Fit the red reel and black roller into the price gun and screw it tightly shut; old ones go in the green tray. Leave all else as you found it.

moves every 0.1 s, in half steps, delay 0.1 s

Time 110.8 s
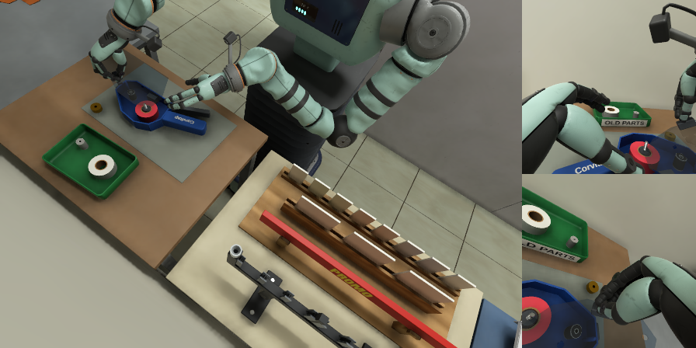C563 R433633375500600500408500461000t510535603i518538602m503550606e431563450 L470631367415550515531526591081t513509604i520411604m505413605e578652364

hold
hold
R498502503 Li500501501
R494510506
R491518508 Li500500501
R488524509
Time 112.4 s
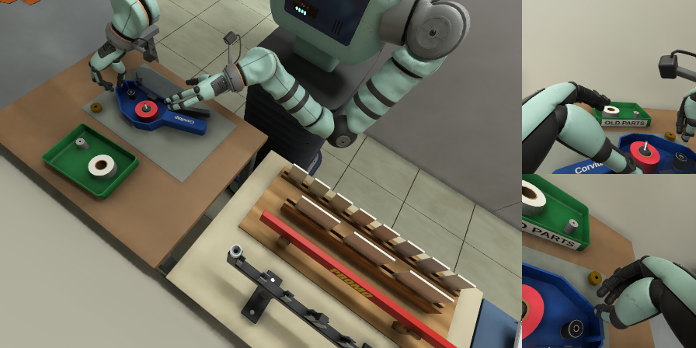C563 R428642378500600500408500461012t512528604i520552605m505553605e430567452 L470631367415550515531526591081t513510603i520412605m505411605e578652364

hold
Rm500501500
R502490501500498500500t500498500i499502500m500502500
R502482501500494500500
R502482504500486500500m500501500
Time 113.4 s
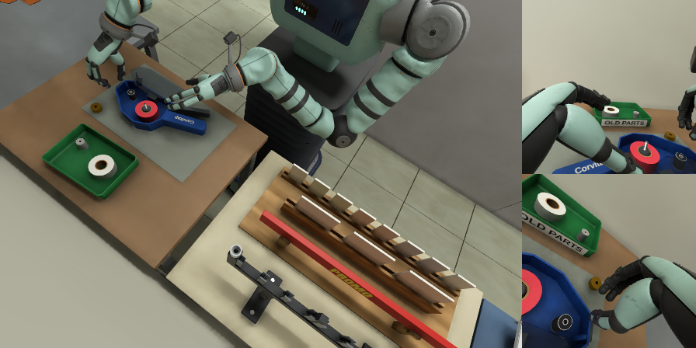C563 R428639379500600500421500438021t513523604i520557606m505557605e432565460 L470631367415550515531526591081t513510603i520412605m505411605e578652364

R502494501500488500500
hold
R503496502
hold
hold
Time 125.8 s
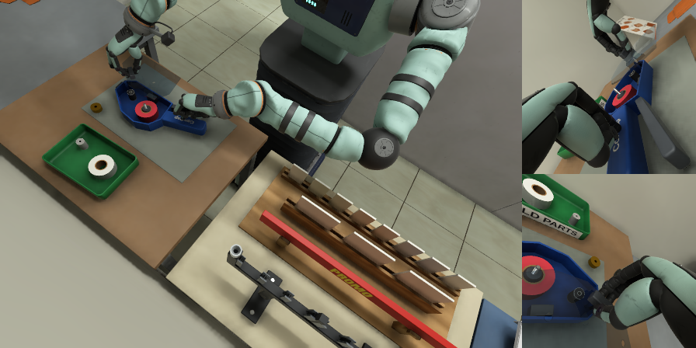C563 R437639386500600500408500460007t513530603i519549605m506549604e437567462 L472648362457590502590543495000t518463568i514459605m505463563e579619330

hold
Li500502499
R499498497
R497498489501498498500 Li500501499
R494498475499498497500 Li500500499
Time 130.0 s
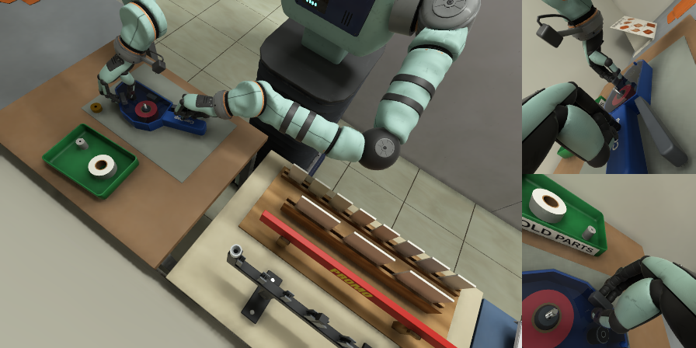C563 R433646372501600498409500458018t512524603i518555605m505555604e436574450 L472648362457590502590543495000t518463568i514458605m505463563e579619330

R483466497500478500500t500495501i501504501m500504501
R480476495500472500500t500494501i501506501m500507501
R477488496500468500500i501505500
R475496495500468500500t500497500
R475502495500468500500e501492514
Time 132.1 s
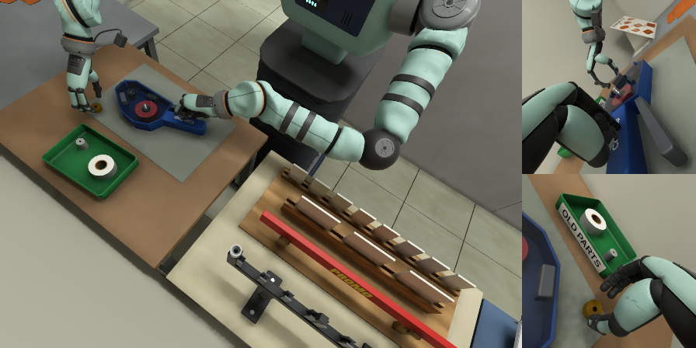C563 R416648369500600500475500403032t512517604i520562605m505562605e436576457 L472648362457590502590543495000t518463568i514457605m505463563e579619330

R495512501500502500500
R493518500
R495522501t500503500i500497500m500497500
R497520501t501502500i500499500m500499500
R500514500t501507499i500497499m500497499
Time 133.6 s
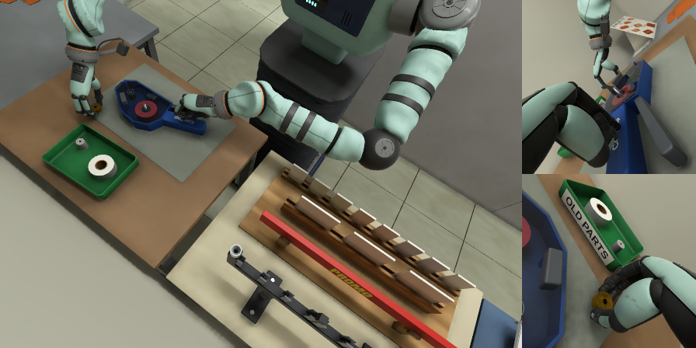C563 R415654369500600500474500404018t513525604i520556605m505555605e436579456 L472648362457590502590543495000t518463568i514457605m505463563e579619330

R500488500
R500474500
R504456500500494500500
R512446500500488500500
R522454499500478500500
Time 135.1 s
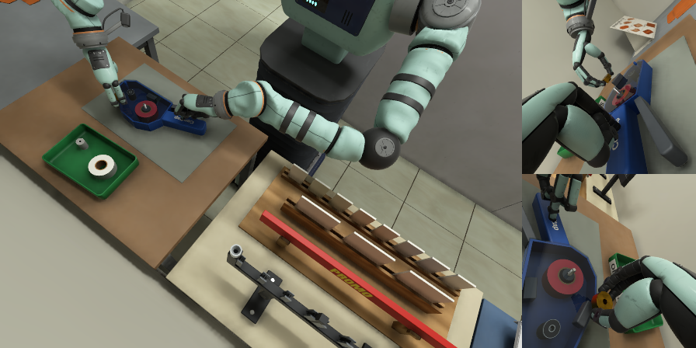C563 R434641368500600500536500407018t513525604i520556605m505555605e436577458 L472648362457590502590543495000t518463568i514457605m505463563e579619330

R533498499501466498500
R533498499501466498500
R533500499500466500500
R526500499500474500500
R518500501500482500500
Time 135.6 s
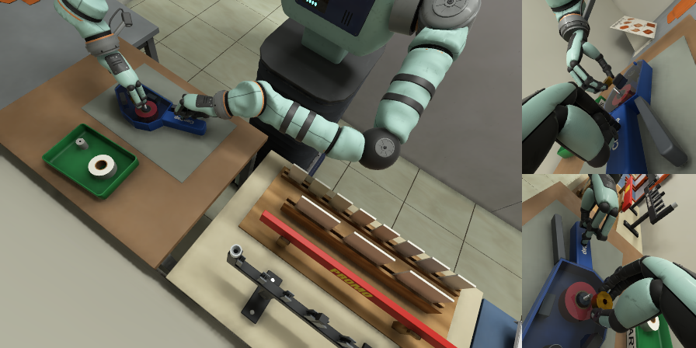C563 R444641368500600500564500423018t513525604i520556605m505555605e436581454 L472648362457590502590543495000t518463568i514457605m505463563e579619330

R509500501
R501498498501498498500
R498498499 Li499495501
hold
hold
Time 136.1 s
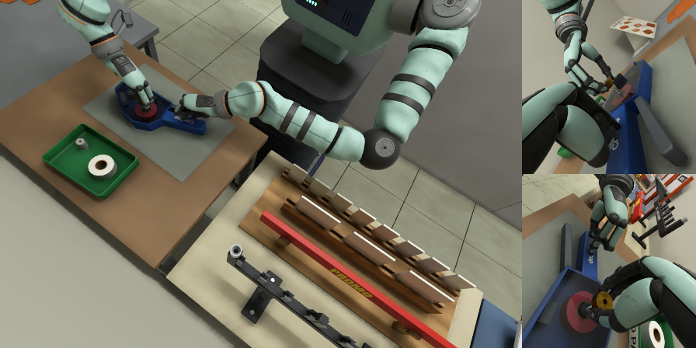C563 R447641368500600500571500429018t513525604i520556605m505555605e436581452 L472648362457590502590543495000t518463568i514457605m505463563e579619330

hold
hold
R497500501
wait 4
R497500501
R497502501
R499506502
R499510502 Li499496501
R498510499
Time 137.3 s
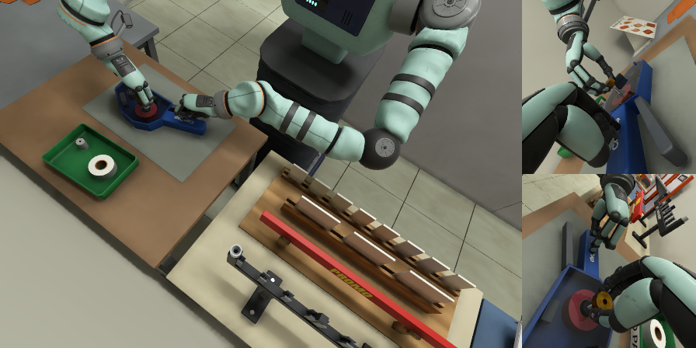C563 R446642368500600500570500429018t513525604i520556605m505555605e436582453 L472648362457590502590543495000t518463568i514457605m505463563e579619330

R498510499
R499510502 Li500497500
R499508502
Li500498500
Li500498500
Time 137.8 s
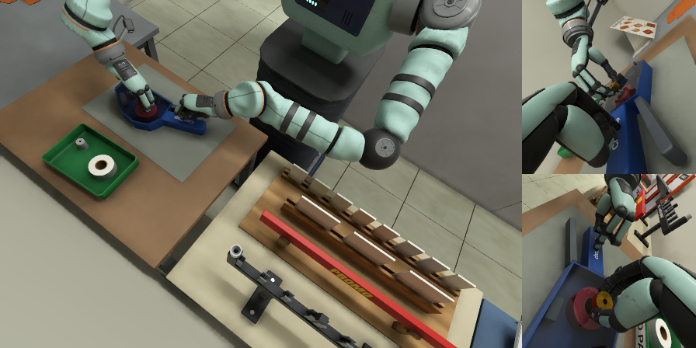C563 R446645368500600500570500429018t513525604i520556605m505556605e436583452 L472648362457590502590543495000t518463568i514457605m505463563e579619330

Li500498500
hold
R498500499500512500500 Li499498500
R497500501500540500500
R497500501500562500500
R497500501500568500500t500511497i499493498e500458523
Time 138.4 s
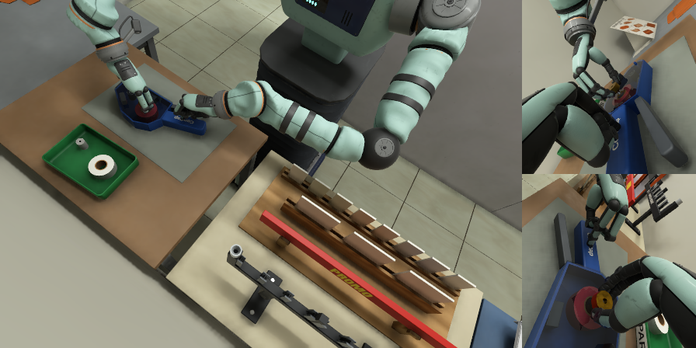C563 R446645368500600500554500416018t513525604i520556605m505555605e436582455 L472648362457590502590543495000t518463568i514457605m505463563e579619330

R499500502500566500500t500513496i499492498
R499500502500564500500
R499500502500566500500t501513496
R499500502501570498500t502513496
R497500501501574498500
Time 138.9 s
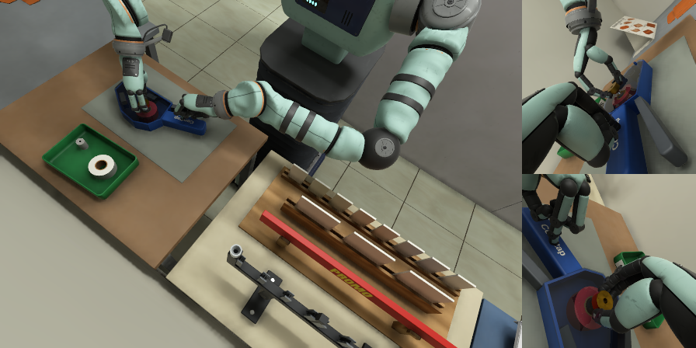C563 R447645368500600501494501400017t511526603i521556605m505556605e436573458 L472648362457590502590544495000t518463568i514457605m505463563e579619330

R497500501500580500500
R497500501499586502500
R498500499500592500500
R498500499500584500500t502508498i499495499m500496499
R498498499499556502500t500501500i500499500m500499500
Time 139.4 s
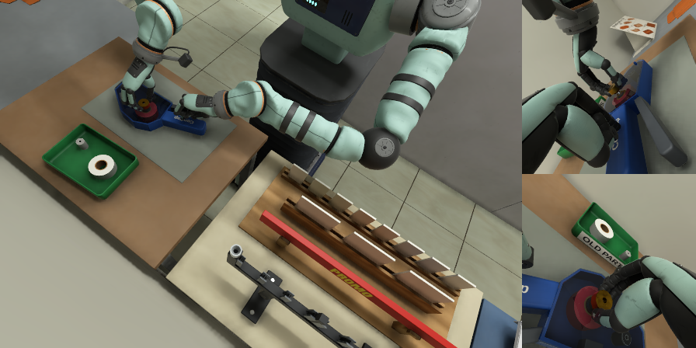C563 R447645368501600500424501435017t512525604i521556605m505555605e436577451 L472648362457590502590543495000t518463568i514457605m505463563e579619330

R497500501500514500500t500499500i500501500m500501500
R497500501501454498500i500502500m500502500
R497500501500410500500t500499500i500503500m500503500e495488564
R497500501500398500500t500498500i500503500m500504500
R499500502500402500500t500495500i500505500m500505500
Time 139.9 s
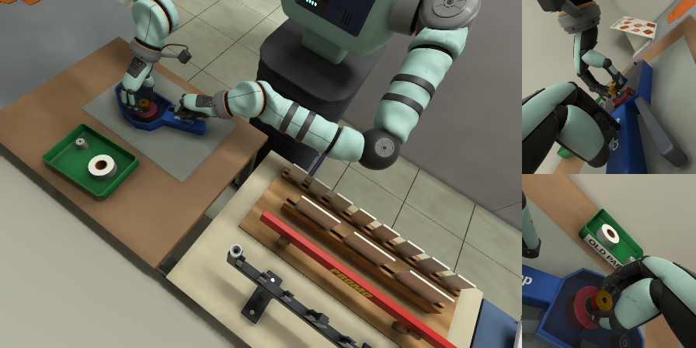C563 R446646369500600501446501416023t512523604i521559605m505557605e436577453 L472648362457590502590543495000t518463568i514457605m505463563e579619330

R498498499498408499500t501494500i499503500 Li500497500
R497498498498416499500 Li500497500
R497496498498422499500 Li500497500
R497496498498426499500 Li499497500
R498498496498424499500 Li499497500
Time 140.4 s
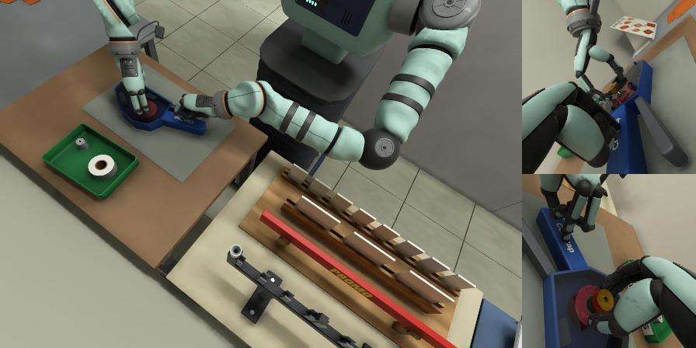C563 R446645369499600501524501403032t512517604i520562605m505562605e436574458 L472648362457590502590543495000t518463568i514457605m505463563e579619330

R499498497498420499500 Li499497500
R501498498498414499500
R503498499500406500500t500501500i500499500
R501500498500400500500t501506500i500497500m500498500
R501500498500396500500t500503501i500496500m500497501
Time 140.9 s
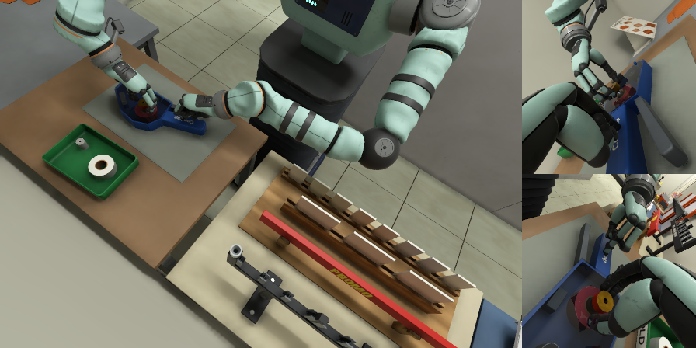C563 R446645368500600499588500452032t512517604i520562605m505562605e436584448 L472648362457590502590543495000t518463568i514457605m505463563e579619330

R501500498502394501500t500504501i500495500m500496501
R501498498501406503500t500503500i500494500m500495500
R500496500501438503500t500505500i500494500m500494500
R500498500502472501500t500505500i500499500m500494500
R500500500502504501500t500505499i500498499m500498499
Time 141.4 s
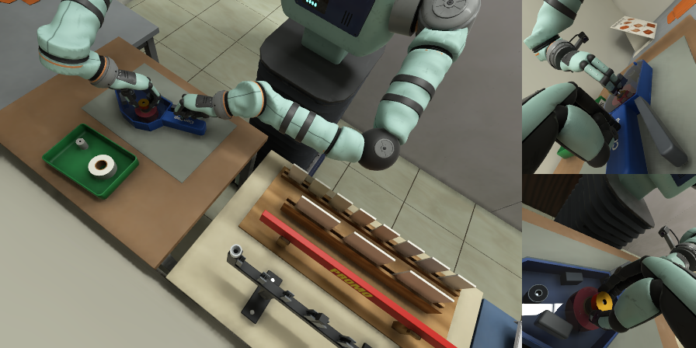C563 R447645368501600499596499529021t513522605i520555606m505556606e442588428 L472648362457590503590544495000t518463568i514457605m505463563e579619330

R497500501502536501500t500510497i499496498m500497498
R497502501502572501500t500512496i499494498m500496497
R497500501500594500500t501512497i499493499m500494498 Li500497500
R497500501500602500500t502513496i499493498m499493497 Li500497500
R497500501501600498500t502515496i499492498m499492498e484480583 Li500497500
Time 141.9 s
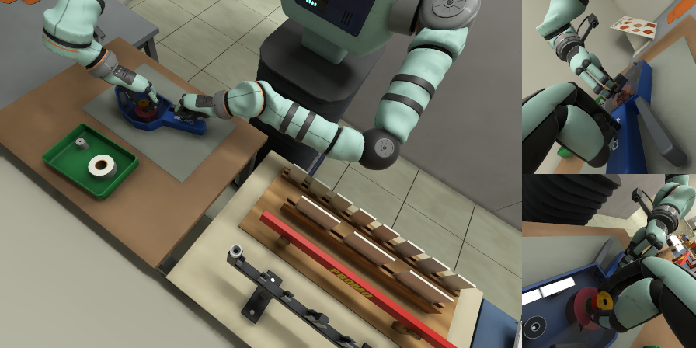C563 R446645368500600500596500472019t512524604i520555605m506555605e438588438 L472648362457590502590543495000t518463568i514457605m505463563e579619330

R497500501498594499500t502516495i498491497m499491497 Li500497500
R497500501498588499500 Li500497500
R499500502498582499500m500492497 Li499498500
R497500501500576500500
R497500501500572500500
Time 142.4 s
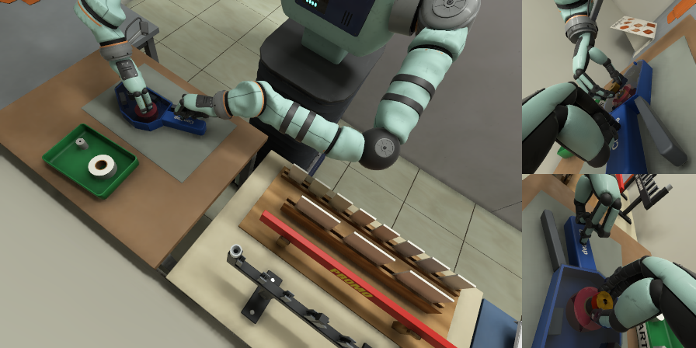C563 R446645368500600500541500409018t512524604i520554605m505554605e436581457 L472648362457590502590544495000t518463568i514457605m505463563e579619330

R499500502500572500500 Li500498500
R499500502501574498500 Li500498500
R499500502501578498500 Li500498500
R499500502500586500500 Li500498500
R499500502500594500500 Li500498500
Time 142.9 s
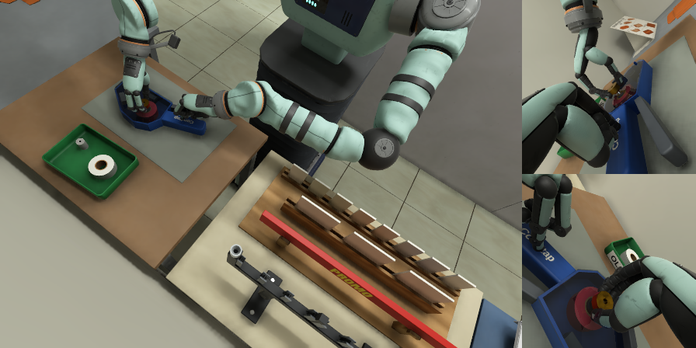C563 R447646368501600500471501404018t512525604i520555605m505555605e436576459 L472648362457590503590543495000t518463568i514457605m505463563e579619330

R499500502500600500500e502514441 Li499498500
R500500500502590501500t501509498i499494499m500495499
R500500500501560503500t500502500i500499500m500499500
R497500501502514501500t500499500i500501500m500501500
R497500501503454499500t500499500i500502500m500501500
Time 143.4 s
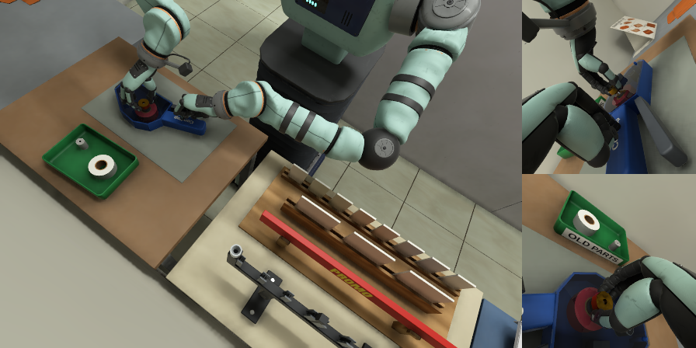C563 R447645368500600499415500447019t512523604i520555606m505556606e436579447 L472648362457590503590544495000t518463568i514457605m505463563e579619330

R499500502502412501500t500499500i500502500m500502500
R498500503499400502500t500498500i500503500m500503500 Li500498500
R497500501500402500500t500495500i500505500m500506500e500476539 Li500498500
R497500501500408500500i499505500 Li500498500
R497498498498416499500 Li500498500
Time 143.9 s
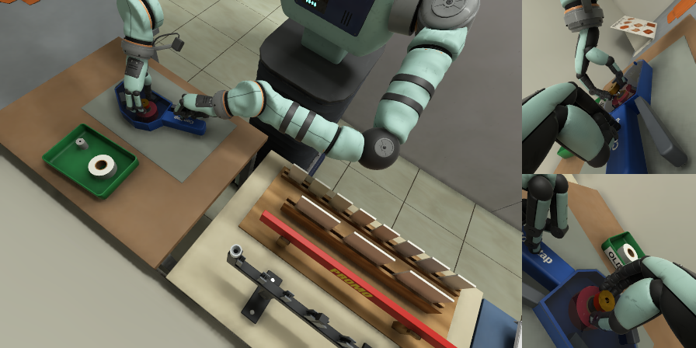C563 R447646369500600501479501402028t512520605i520560606m505561606e436576458 L472648362457590502590543495000t518463568i514457605m505463563e579619330

R495496497498422499500t501498500i500501500 Li500498500
R495496497498424499500 Li499498500
R499498497498424499500 Li499498500
R501498498500420500500 Li500498500
R501498498500414500500 Li500498500
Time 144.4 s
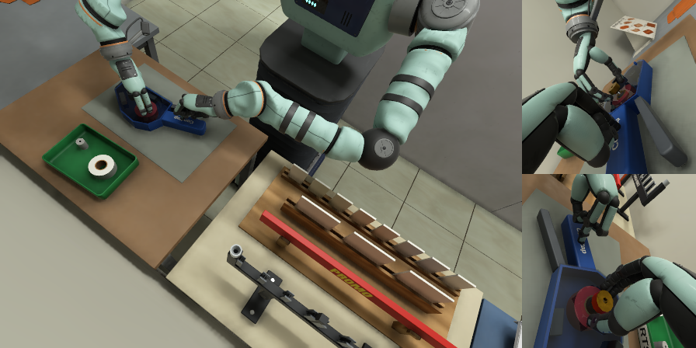C563 R446646368500600500551500414033t513517605i520562606m505563606e435579457 L472648362457590502590543495000t518463568i514457605m505463563e579619330

R501500498498406499500t500502500i500498500m501498499 Li500498500
R501500498500400500500t500507499i499496499m501496499 Li500498500
R501498498499396502500t500504500i500495500m501495500e518516409 Li499498500
R501498498499394502500t500504500i500495500m500495500
R501498498501406503500t500503500i500496500m500495500
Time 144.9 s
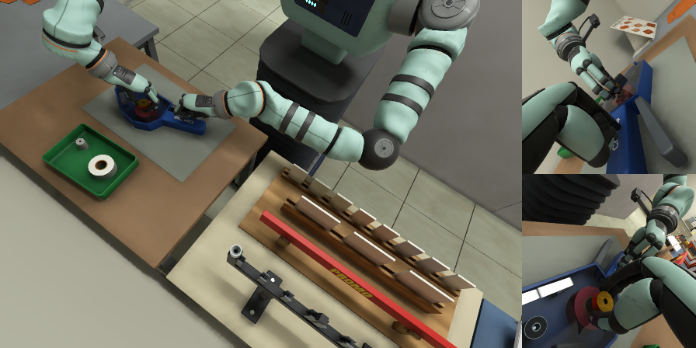C563 R446645368501600499600499491024t513521604i520558605m506559605e438588439 L472648362457590502590543495000t518463568i514457605m505463563e579619330

R500498500502438504500t500499500i500495500m500495500
R499496502503468502500t500503499i500498499m500499499
R499498502502486501500t500509498i499496499m500497499
Rt501514496i499494498m499496498
hold
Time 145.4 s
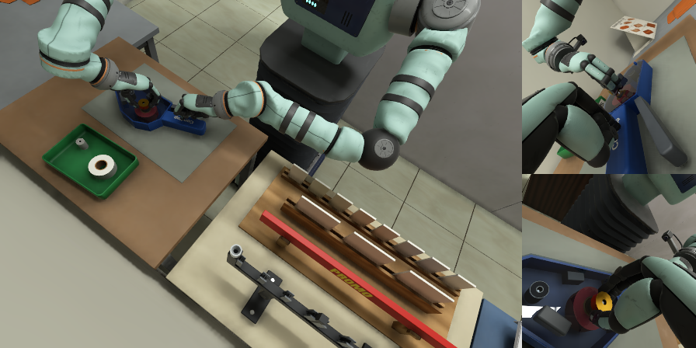C563 R447645368501600499594500533019t513523604i520555605m506555605e442588426 L472648362457590502590544495000t518463568i514457605m505463563e579619330

Rt501514496i499493498m500494498
R500498500i499492498m500494498
hold
Li500498500
R502496501t502514496 Li500498500
Rt502515496 Li500498500
Li500498500
Li499498500
R500498500500504500500 Li499498500
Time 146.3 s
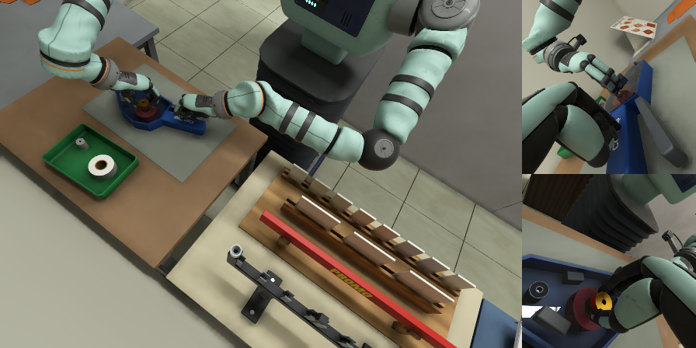C563 R447645368500600500595500532018t513523604i520554605m505553605e442588426 L472648362457590503590543495000t518463568i514457605m505463563e579619330

R500498500500538500500
R499498502500580500500
R499498502500602500500
R499498502499606497500
R499498502499604497500
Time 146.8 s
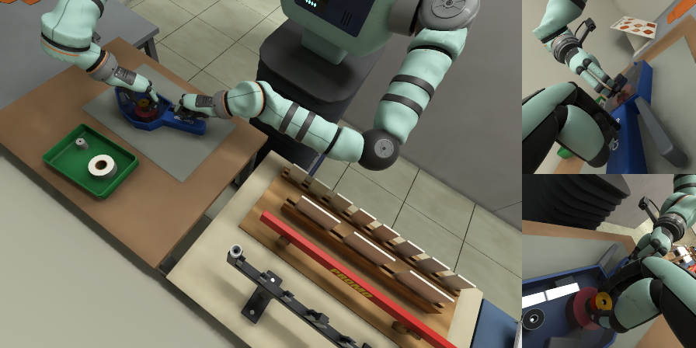C563 R446645368499600500598501482018t512523604i520554605m505553605e438588438 L472648362457590503590543495000t518463568i514457605m505463563e579619330

R499498502500600500500
R499498502498592499500
R501498503498584499500
R502498501498578499500
R500498500498576499500
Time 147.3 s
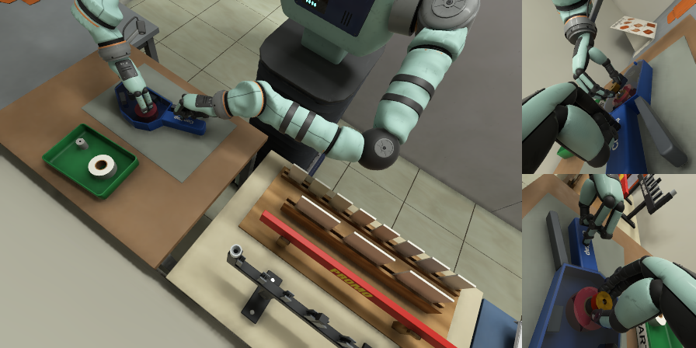C563 R446645368500600500546500411017t512524604i520555605m505554605e436582457 L472648362457590502590543495000t518463568i514457605m505463563e579619330

R502500501501576498500
R502500501501578498500
R502498501500584500500
R502498501500592500500
R500500500500600500500t505513496i498491497m500493497
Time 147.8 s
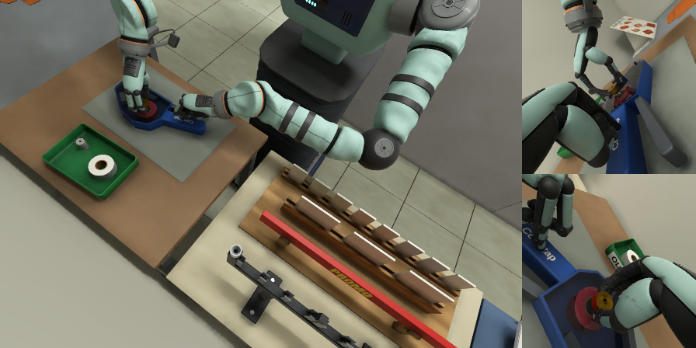C563 R447645368501600500473500404017t511525604i520555605m505555605e436578459 L472648362457590502590543495000t518463568i514457605m505463563e579619330

R500498500500602500500t504511497i499492498m500494498
R501498498501578503500t501505499i499497499m500498499
R501498498501544503500t499500500i501500500m500501500 Li500498500
R500498500502486501500t499499500i500501500m500502500
R499500502502428501500t500499500i500502500m500502500e495488553
